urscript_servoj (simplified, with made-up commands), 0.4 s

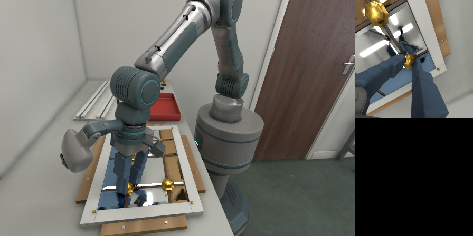R joints -46 38 85 0 46 90, 495 480 33, 14 14 -98, 68 70 20, 22. Torso joints 44. Base. Camera 440 808 405, -17 -86 -48, -99 15 8
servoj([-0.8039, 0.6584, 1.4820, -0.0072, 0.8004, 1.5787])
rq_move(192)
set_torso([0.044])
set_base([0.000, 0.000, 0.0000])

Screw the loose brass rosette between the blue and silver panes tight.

servoj([-0.8037, 0.6554, 1.4824, -0.0076, 0.7997, 1.5856])
rq_move(161)
